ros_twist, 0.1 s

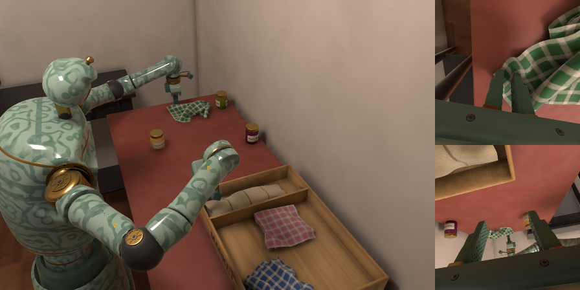R 493 -229 182, 0 66 -75, -100 0 0, 60. L 586 487 13, 1 0 -100, -11 -99 0, 12. Base. Camera 239 -1020 906, 28 75 -60, 93 -35 -1

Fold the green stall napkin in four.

right_twist: {linear: {x: 0.000, y: 0.000, z: 0.000}, angular: {x: 0.00, y: 0.00, z: 0.00}}
right_gripper: {position: 0.060}
left_twist: {linear: {x: -0.001, y: 0.009, z: 0.000}, angular: {x: 0.08, y: -0.03, z: 0.00}}
left_gripper: {position: 0.009}
cmd_vel: {linear: {x: 0.000, y: 0.000}, angular: {z: 0.00}}
